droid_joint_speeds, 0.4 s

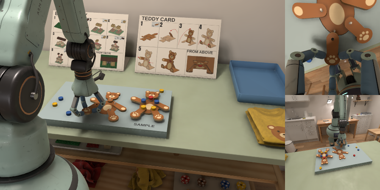R joints 7 29 129 5 14 138, 347 -44 62, 0 0 -100, -86 -51 0, 36, tips 0 -27 132, 22 13 132, -22 13 132. Torso joints 275. Base. Camera -500 -330 657, 86 8 -51, 10 -99 1

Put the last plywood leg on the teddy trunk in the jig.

[0.01, 0.05, 0.01, 0.03, -0.05, 0.02, 0.85, 0.000, 0.000, 0.000, 0.000, 0.000, 0.000, 0.000, 0.000, 0.000, 0.000, 0.000, 0.000, 0.000]
